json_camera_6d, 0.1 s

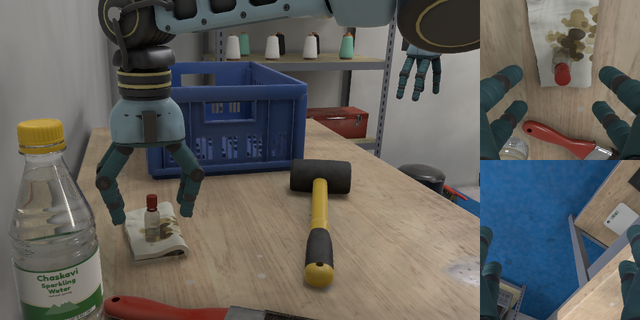R 432 -167 1064, -1 95 32, -67 23 -71, 112, tips 19 -66 131, 19 66 131, -19 66 131, -19 -66 131. L -109 54 542, -1 95 32, 96 -7 26, 64, tips 18 41 131, 19 -40 131, -19 -40 131, -19 40 131. Camera 296, 2 -95 -32
{"right": {"position": [0.432, -0.167, 1.064], "rotation": [0.743, 0.223, -0.631, -0.669, 0.230, -0.707], "gripper": 0.112, "thumb": [0.019, -0.066, 0.131], "index": [0.019, 0.066, 0.131], "middle": [-0.019, 0.066, 0.131], "ring": [-0.019, -0.066, 0.131]}, "left": {"position": [-0.109, 0.054, 0.542], "rotation": [-0.273, -0.309, 0.911, 0.962, -0.074, 0.263], "gripper": 0.064, "thumb": [0.018, 0.041, 0.131], "index": [0.019, -0.040, 0.131], "middle": [-0.019, -0.040, 0.131], "ring": [-0.019, 0.040, 0.131]}}

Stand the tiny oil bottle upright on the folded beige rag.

{"right": {"position": [0.432, -0.167, 1.064], "rotation": [0.743, 0.224, -0.631, -0.670, 0.228, -0.707], "gripper": 0.112, "thumb": [0.019, -0.066, 0.131], "index": [0.019, 0.066, 0.131], "middle": [-0.019, 0.066, 0.131], "ring": [-0.019, -0.066, 0.131]}, "left": {"position": [-0.100, 0.008, 0.537], "rotation": [-0.273, -0.307, 0.912, 0.962, -0.075, 0.262], "gripper": 0.069, "thumb": [0.018, 0.043, 0.131], "index": [0.019, -0.043, 0.131], "middle": [-0.019, -0.043, 0.131], "ring": [-0.019, 0.043, 0.131]}}
